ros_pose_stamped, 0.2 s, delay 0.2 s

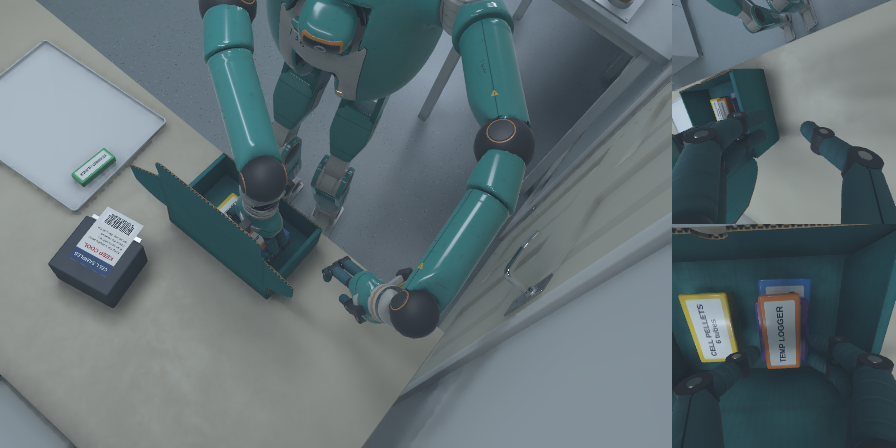R 541 110 911, 1 0 -100, 13 99 0, 49, tips 0 -33 145, 12 33 147, -12 32 147. L 554 292 957, -22 -49 -84, 37 76 -54, 34, tips 0 26 146, 12 -25 146, -12 -25 147. Base. Camera 949 311 1963, -44 -8 -89, -48 86 17
right_pose: {position: {x: 0.5407, y: 0.1099, z: 0.9113}, orientation: {x: 0.066, y: 0.998, z: 0.001, w: 0.003}}
right_gripper: {position: 0.0487}
right_thumb: {thumb_x: 0.0000, thumb_y: -0.0332, thumb_z: 0.1455}
right_index: {index_x: 0.0115, index_y: 0.0328, index_z: 0.1466}
right_middle: {middle_x: -0.0115, middle_y: 0.0324, middle_z: 0.1467}
left_pose: {position: {x: 0.5535, y: 0.2917, z: 0.9572}, orientation: {x: -0.212, y: -0.936, z: 0.274, w: 0.058}}
left_gripper: {position: 0.0337}
left_thumb: {thumb_x: 0.0000, thumb_y: 0.0258, thumb_z: 0.1460}
left_index: {index_x: 0.0115, index_y: -0.0252, index_z: 0.1462}
left_middle: {middle_x: -0.0115, middle_y: -0.0249, middle_z: 0.1467}
base: {forward: 0.0000, left: 0.0000, turn_left: 0.000}

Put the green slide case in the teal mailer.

right_pose: {position: {x: 0.5394, y: 0.1029, z: 0.9457}, orientation: {x: 0.066, y: 0.998, z: 0.001, w: 0.003}}
right_gripper: {position: 0.0489}
right_thumb: {thumb_x: 0.0000, thumb_y: -0.0340, thumb_z: 0.1455}
right_index: {index_x: 0.0115, index_y: 0.0324, index_z: 0.1465}
right_middle: {middle_x: -0.0115, middle_y: 0.0322, middle_z: 0.1466}
left_pose: {position: {x: 0.5535, y: 0.2917, z: 0.9571}, orientation: {x: -0.212, y: -0.936, z: 0.274, w: 0.058}}
left_gripper: {position: 0.0335}
left_thumb: {thumb_x: 0.0000, thumb_y: 0.0261, thumb_z: 0.1457}
left_index: {index_x: 0.0115, index_y: -0.0255, index_z: 0.1468}
left_middle: {middle_x: -0.0115, middle_y: -0.0248, middle_z: 0.1464}
base: {forward: -0.0001, left: 0.0001, turn_left: 0.000}
